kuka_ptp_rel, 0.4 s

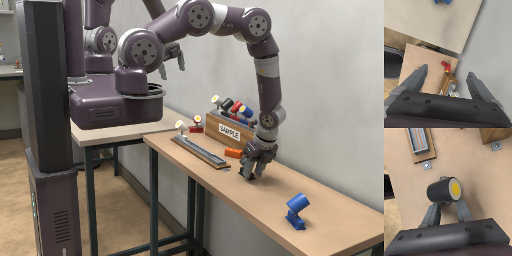R joints 13 58 26 84 53 25 29, 445 -200 26, 2 34 -94, 100 -6 0, 37. L joints 27 4 42 93 0 21 -106, 444 382 276, 30 15 -94, 93 16 32, 94. Torso joints 803. Base. Camera -289 -1058 507, 48 83 -29, 87 -50 3

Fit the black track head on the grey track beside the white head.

R: PTP_REL {A1 -0.02, A2 -0.06, A3 0.08, A4 0.07, A5 0.30, A6 -0.11, A7 0.23}
R: GRIP(0.0)
